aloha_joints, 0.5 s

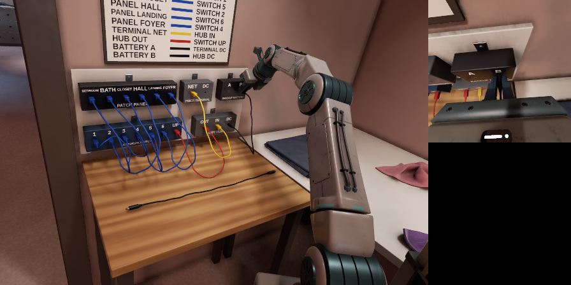R joints 89 46 17 47 7 48 -29, 234 -771 259, 39 -58 -72, -83 -56 0, 11. Torso joints 404. Base. Camera 303 333 555, 2 -89 -45, -99 -8 11
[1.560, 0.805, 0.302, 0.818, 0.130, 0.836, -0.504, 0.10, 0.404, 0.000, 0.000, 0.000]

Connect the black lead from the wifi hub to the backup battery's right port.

[1.562, 0.799, 0.303, 0.828, 0.133, 0.827, -0.506, 0.21, 0.404, 0.000, 0.000, 0.000]
